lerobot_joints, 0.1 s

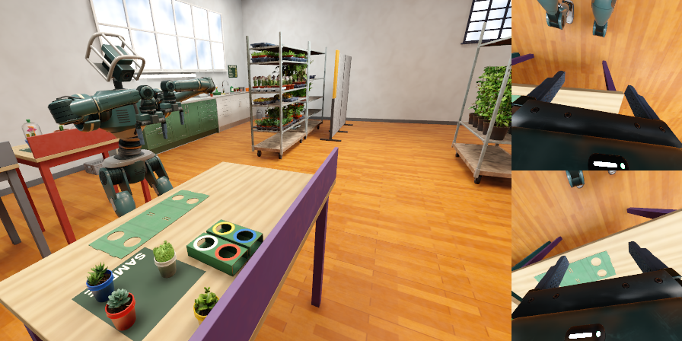R joints 98 30 -83 106 -80 99 -102, 408 -81 244, 0 0 -100, 0 100 0, 110. L joints 116 51 -87 144 -62 90 -87, 242 157 260, 0 0 -100, 0 100 0, 110. Torso joints 439. Base. Camera 1457 -707 501, -56 75 -36, 81 58 -4
{"right_j1.pos": 97.6, "right_j2.pos": 29.9, "right_j3.pos": -82.8, "right_j4.pos": 106.4, "right_j5.pos": -80.5, "right_j6.pos": 98.7, "right_j7.pos": -102.4, "right_grip.pos": 100, "left_j1.pos": 115.5, "left_j2.pos": 51.3, "left_j3.pos": -87.2, "left_j4.pos": 143.6, "left_j5.pos": -62.3, "left_j6.pos": 90.4, "left_j7.pos": -87.1, "left_grip.pos": 100, "t1.pos": 439.4, "forward.pos": 0.0, "left.pos": 0.0, "turn_left.pos": 0.0}

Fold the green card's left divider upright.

{"right_j1.pos": 97.6, "right_j2.pos": 29.9, "right_j3.pos": -82.7, "right_j4.pos": 106.4, "right_j5.pos": -80.5, "right_j6.pos": 98.7, "right_j7.pos": -102.3, "right_grip.pos": 100, "left_j1.pos": 115.5, "left_j2.pos": 51.3, "left_j3.pos": -87.2, "left_j4.pos": 143.6, "left_j5.pos": -62.3, "left_j6.pos": 90.4, "left_j7.pos": -87.1, "left_grip.pos": 100, "t1.pos": 439.4, "forward.pos": 8.4, "left.pos": -35.9, "turn_left.pos": 2.6}
